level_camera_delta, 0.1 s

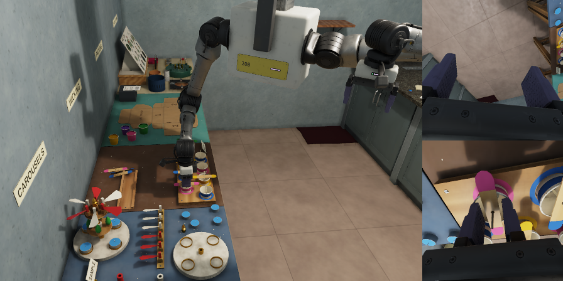R -84 935 1163, 1 100 -2, -12 2 99, 28. L 432 373 824, 0 100 0, -88 0 47, 94. Base. Camera 1000, 1 53 85, 100 -3 0

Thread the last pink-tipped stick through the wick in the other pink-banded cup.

R491475503500500500503 L500500500 B500500500
